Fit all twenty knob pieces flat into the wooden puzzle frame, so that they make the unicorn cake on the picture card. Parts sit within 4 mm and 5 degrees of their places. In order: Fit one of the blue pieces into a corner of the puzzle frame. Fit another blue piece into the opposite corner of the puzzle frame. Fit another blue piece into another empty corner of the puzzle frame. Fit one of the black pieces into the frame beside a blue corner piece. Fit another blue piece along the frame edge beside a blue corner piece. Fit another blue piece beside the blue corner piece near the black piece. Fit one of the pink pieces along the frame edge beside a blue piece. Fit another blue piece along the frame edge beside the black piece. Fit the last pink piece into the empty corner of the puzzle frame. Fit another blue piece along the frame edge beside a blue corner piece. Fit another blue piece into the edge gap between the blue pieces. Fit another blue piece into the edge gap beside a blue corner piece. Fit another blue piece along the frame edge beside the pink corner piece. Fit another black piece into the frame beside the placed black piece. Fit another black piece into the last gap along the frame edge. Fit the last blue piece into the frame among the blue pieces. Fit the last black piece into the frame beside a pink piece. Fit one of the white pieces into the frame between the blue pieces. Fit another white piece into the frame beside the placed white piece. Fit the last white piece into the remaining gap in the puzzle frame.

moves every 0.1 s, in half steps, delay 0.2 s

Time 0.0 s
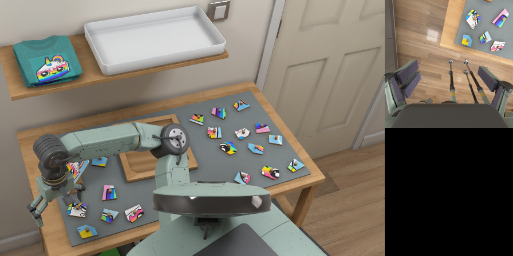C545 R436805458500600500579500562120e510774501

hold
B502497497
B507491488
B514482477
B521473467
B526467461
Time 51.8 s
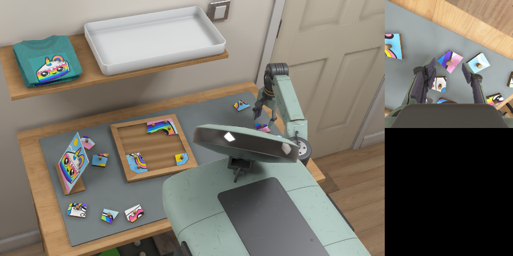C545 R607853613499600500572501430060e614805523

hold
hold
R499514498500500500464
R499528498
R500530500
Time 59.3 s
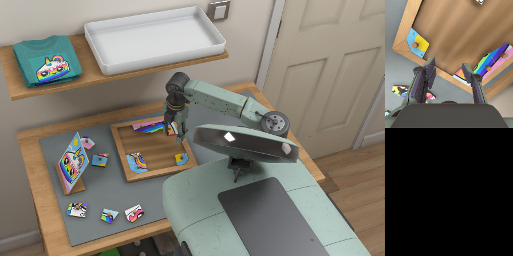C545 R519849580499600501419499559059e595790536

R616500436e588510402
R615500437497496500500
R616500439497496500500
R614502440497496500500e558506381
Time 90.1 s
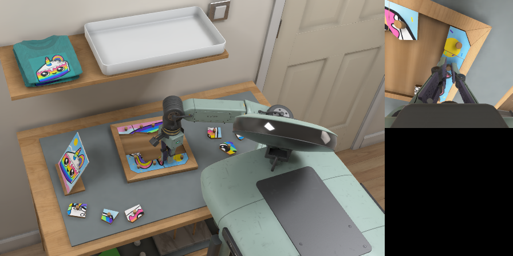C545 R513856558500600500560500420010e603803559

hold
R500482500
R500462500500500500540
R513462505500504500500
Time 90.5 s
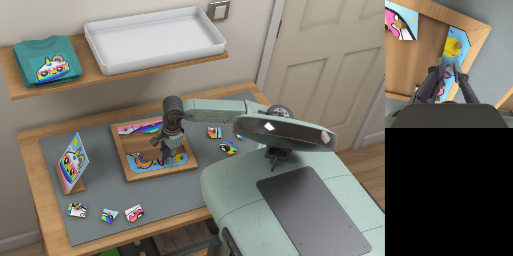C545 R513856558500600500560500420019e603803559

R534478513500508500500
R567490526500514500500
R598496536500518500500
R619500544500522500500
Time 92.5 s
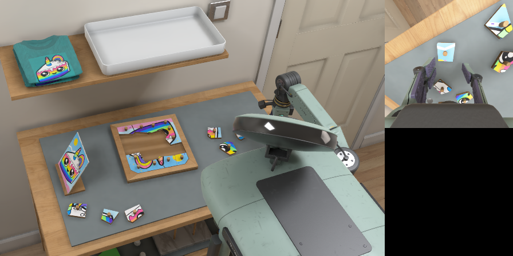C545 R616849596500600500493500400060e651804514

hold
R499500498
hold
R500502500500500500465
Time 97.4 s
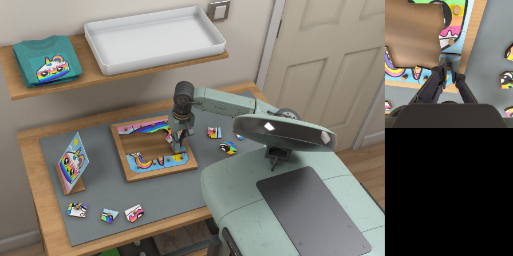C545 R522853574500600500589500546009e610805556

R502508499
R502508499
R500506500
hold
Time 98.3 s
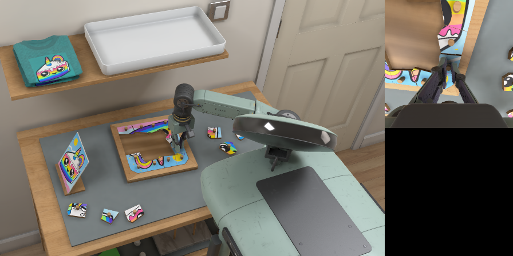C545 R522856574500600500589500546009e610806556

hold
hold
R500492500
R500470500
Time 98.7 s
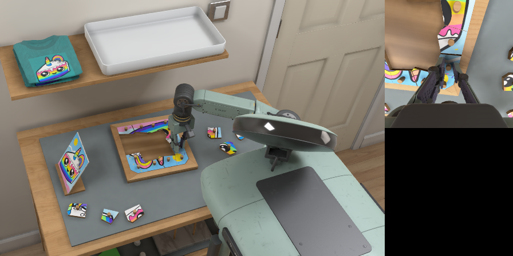C545 R522856574500600500589500546019e610806556

R495460493502502499540
R486470480502510499540
R471486459500524500540
R448496429498540501536
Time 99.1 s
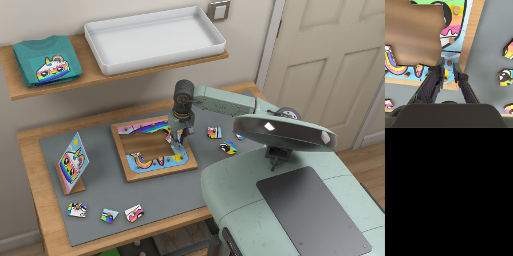C545 R521850573500600501589500545021e609803556

R432498406500554500500
R426500398500558500500
R425500396498560501500
R425502396498560501500
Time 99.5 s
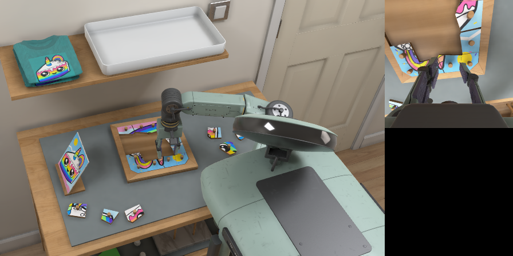C545 R509849557500600501599500514053e601798559

R424500392498562501500
R424500392498562501500e393480507
R423500393498562501500e386490504
R423502397500560503500e380506499
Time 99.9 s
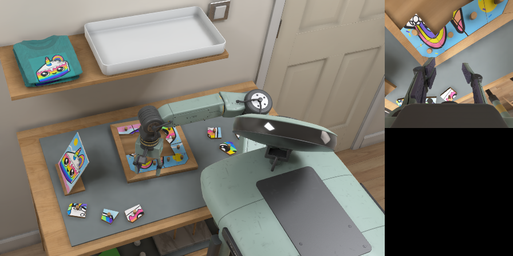C545 R493849534501600501595500469060e582789561

R425500396501560502500e378504490
R425500396498560501500e379498477
R431500404498556501500e388506473
R441504419500548503500e406512473
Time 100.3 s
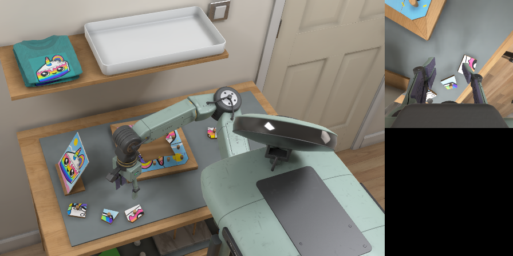C545 R477849511501600501572500431060e556788560

R458510444500534503500e438502478
R479518470498518501500
R493520490498506501500
hold
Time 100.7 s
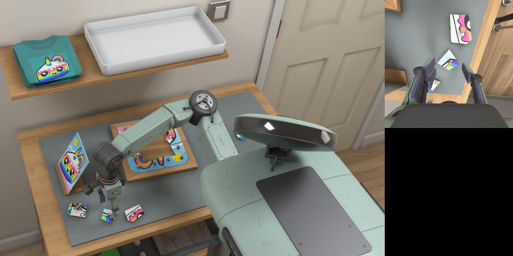C545 R466850496500600500548500412060e535788554

R500504500
R500500500500500500500
hold
R500506500500500500464
R500518500
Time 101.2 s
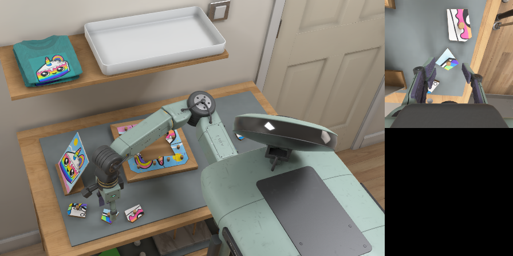C545 R465853495500600500546500411060e534789554

R500528500
R500528500
R500520500500500500463
R502510499
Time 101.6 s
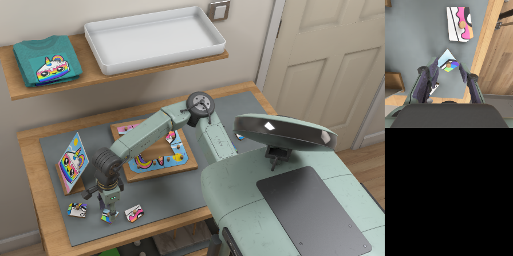C545 R465856495500600500546500411044e533791554

hold
hold
hold
hold
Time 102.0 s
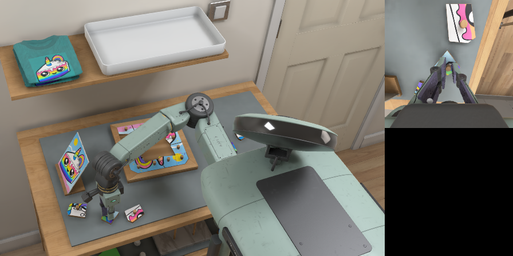C545 R465859495500600500546500411010e533792555

R498494501
R498476501
R501460504500496500500
R502454520500486500500
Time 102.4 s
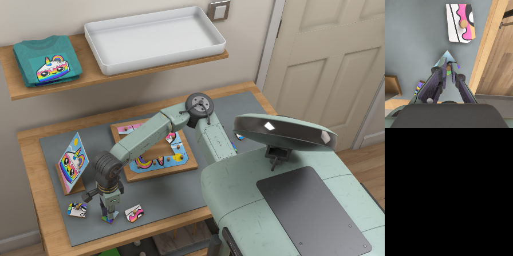C545 R465859495500600500546500411009e533792555

R505460545500470500500
R506478579500448500500
R508494606500430500500
R509500618500420500500
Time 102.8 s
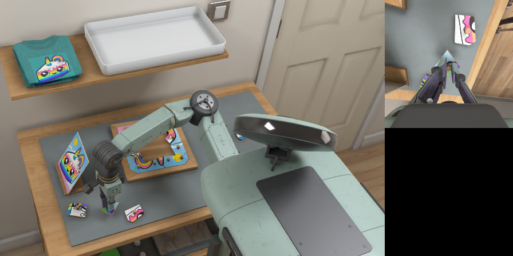C545 R466850500500600500556500417009e537789556

R512500621502416499500
R511500624502414499500
R510500622502414499500
R511500624502414499500
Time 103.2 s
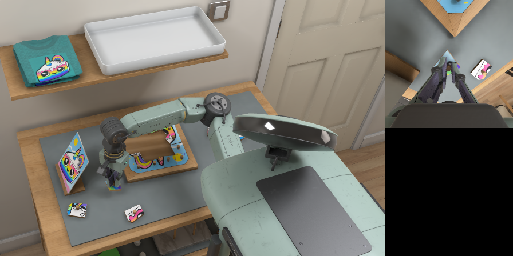C545 R468849524500600500592500460009e550797562

R511500624503414500500
R510500622501416502500
R510500620500416500500e520492501
R510500615502418499500e513484498
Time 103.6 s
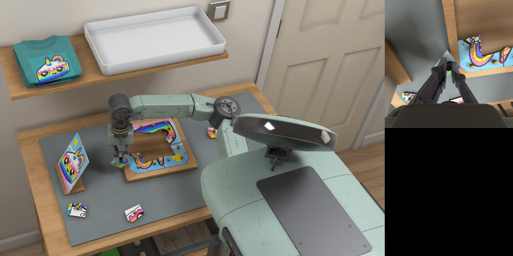C545 R470849551500600500597500523009e558803565

R509500604503428500500
R506504581503444500500
R504510558503458500500
R501518529503478500500
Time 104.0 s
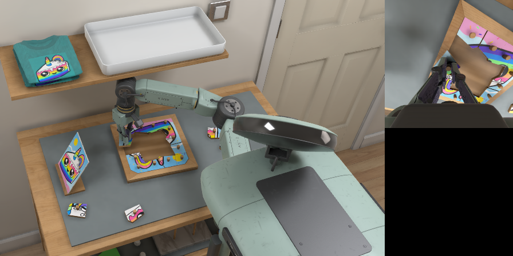C545 R473849576500600499569500573009e561803565

R499518508502492499500
R498510501
hold
R500500500501500502500
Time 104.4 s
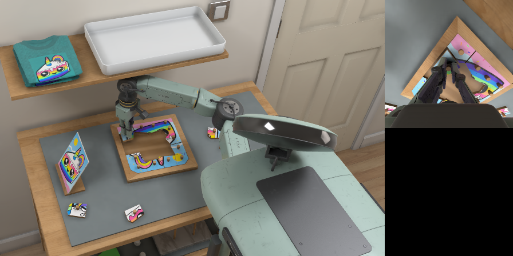C545 R473852584500600500553500585009e561805565

hold
hold
R499502498
R499506498500502500500
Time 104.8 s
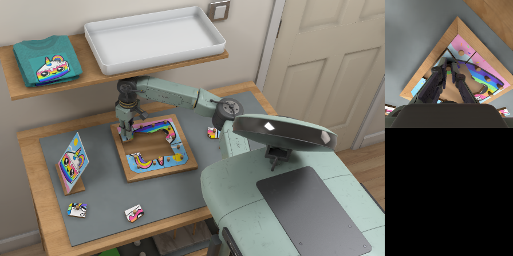C545 R473852584500600500553500585009e561805565

R500510500500504500500
R500512500
R498510501
R497510502
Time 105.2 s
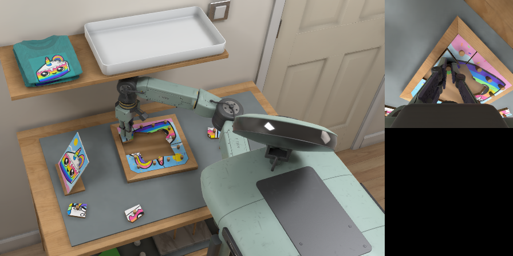C545 R473853584500600500554500584009e561805565

R497508502
R497508502
hold
R500502500
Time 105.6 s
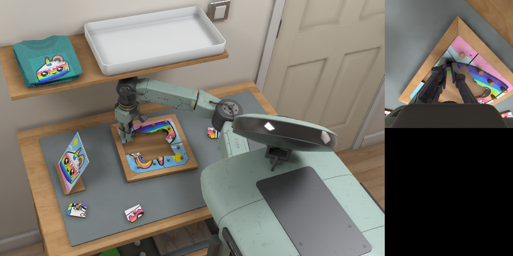C545 R473856584500600500554500584009e560806565

hold
hold
R500502500500500500510
R500498500
R500478500
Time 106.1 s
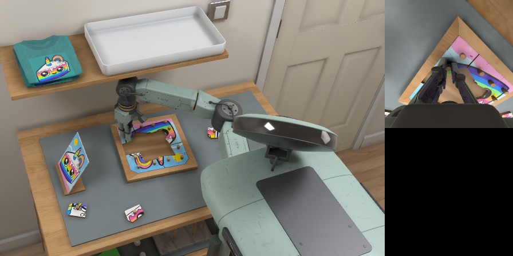C545 R473856584500600500554500584009e560807565

R503458500500500500540
R518462497500504500540
R539480492500508500537
R575492484500512500500
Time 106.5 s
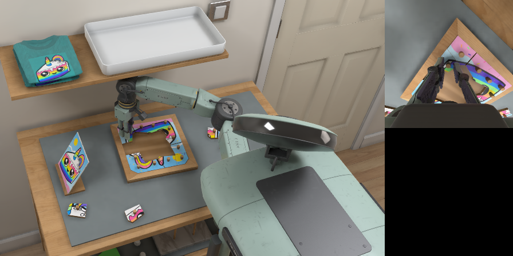C545 R473852584500600500554500584023e560804565

R606498477500518500500
R621500474497522500500
R626500471497522500500
R630500470499522498500e627496469
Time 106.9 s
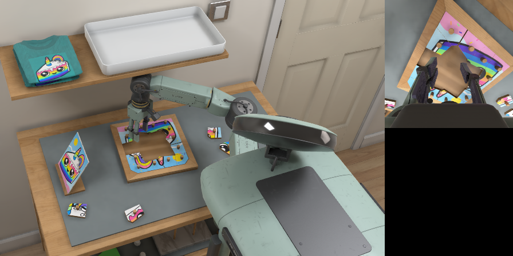C545 R488849581500600501562499579056e576803565

R629500471499522498500e624474455
R627500472497522500500e622476444
R630502473497524500500
R631502472497524500500
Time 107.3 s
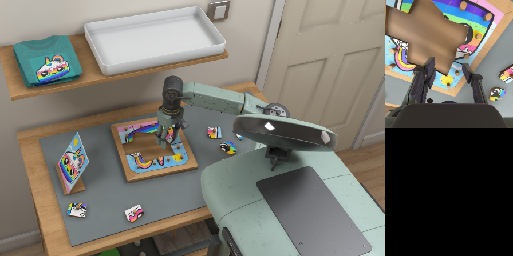C545 R515849575499600501574500568060e603801558

R627500472499522498500
R629500471499522498500
R631500472499522498500
R630500473497522500500e587490383
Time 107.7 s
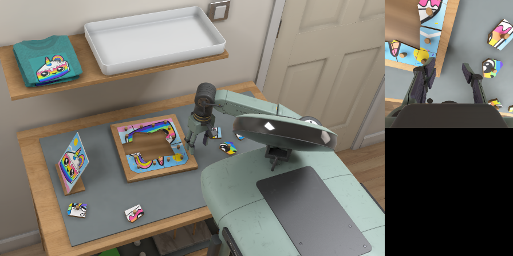C545 R543849569499600501584500554060e629802543

R627500472497522500500e575480374
R629500471499524498500e566494371
R631500472499524498500
R628500474499522498500
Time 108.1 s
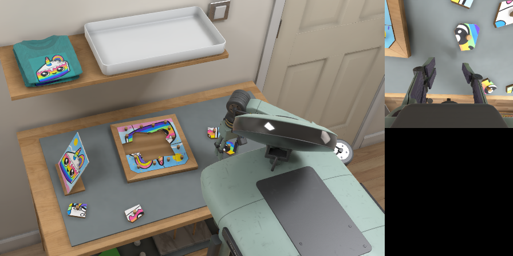C545 R570849563499600500592501539060e648801518

R621500474499520498500
R606504477499518498500e517504403
R581508483499514498500e505476421
R549516490499510498500e502482450
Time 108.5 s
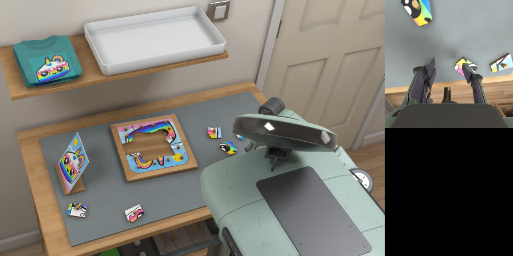C545 R598849557499600500597501523060e658806491

R521520495e500500483
R506516501
hold
hold
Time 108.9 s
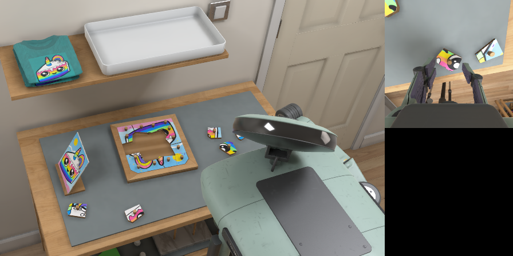C545 R610852554499600500599501516060e659804479

hold
R500514500502500499464
R502528499
R502530499
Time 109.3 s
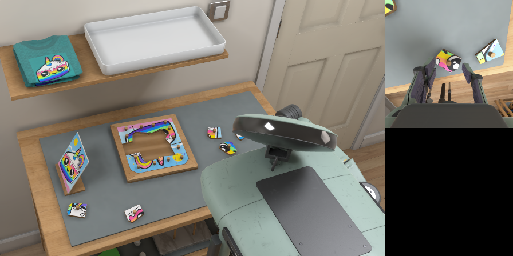C545 R610853554500600500599500516060e659804480

R500524500500500500460
R499512498500500500460
R500504500500500500468
hold
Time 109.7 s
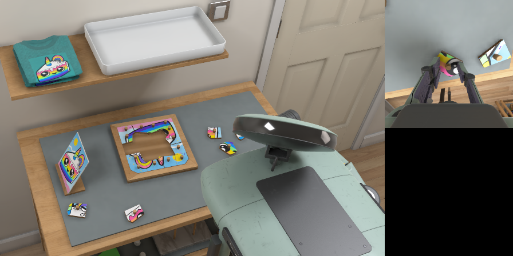C545 R610859554500600500599500516034e660807479

hold
hold
R500496500
R500480500
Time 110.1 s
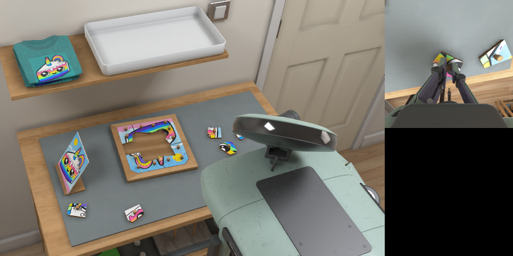C545 R610859554500600500599500516010e660807479

R496462501500500500497
R476456507500496500500
R451456517500490500500
R419474527500482500500
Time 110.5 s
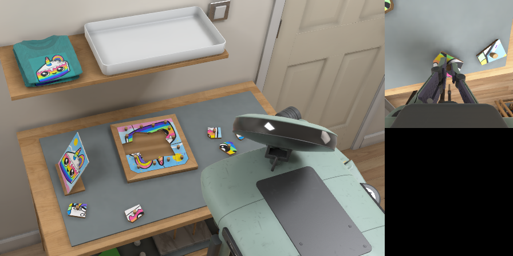C545 R609853554500600501599500516009e659806479

R392492534500476500500
R378500539500476500500
R375500541498476501500
R375500541498474501500e442476623
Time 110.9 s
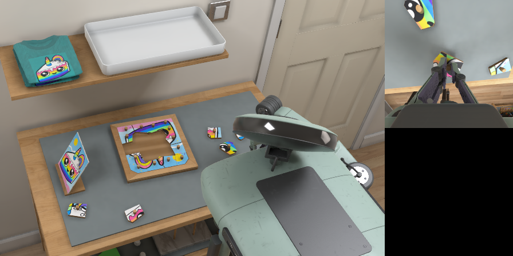C545 R590849560501600500595499530009e656800496

R379502540501474502500
R373500542501474502500
R377500540501474502500
R375500541501472502500
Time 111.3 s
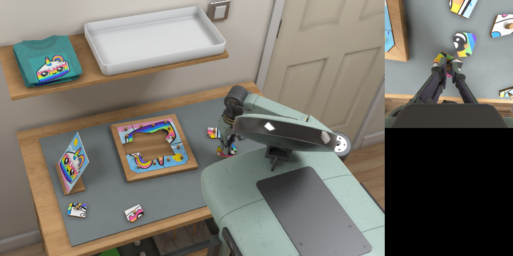C545 R563849569500600500588500548009e644795523

R375502541501474502500
R375500541501474502500
R376500543503474500500
R376500543503474500500
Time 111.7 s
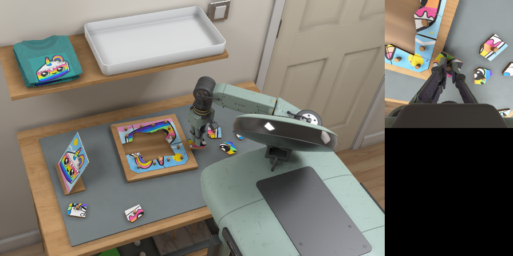C545 R536849578501600499577500564009e623794545

R385502539501476502500
R401504533501478502500
R422508528501484502500
R454516518501490502500
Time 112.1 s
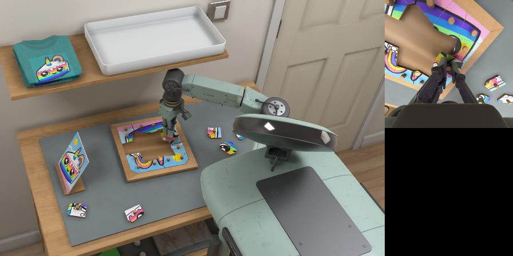C545 R510849586501600499563500577009e598795559

R482522510
R498514504
hold
hold
